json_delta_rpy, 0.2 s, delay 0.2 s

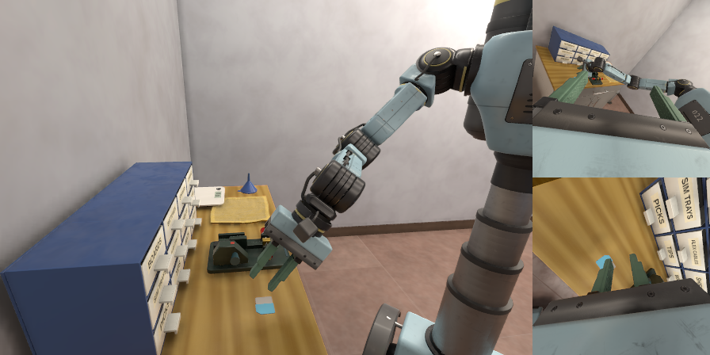R 625 -368 899, 46 -38 -80, 37 -74 56, 30. L 494 111 1247, -4 -100 -7, -92 1 39, 110. Camera 929 -132 1226, -75 -58 -33, -61 79 1

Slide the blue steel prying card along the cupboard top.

{"right": {"position": {"x": -1.4, "y": 2.6, "z": -3.3}, "rotation": {"roll": 0.0, "pitch": 2.5, "yaw": 0.1}}}
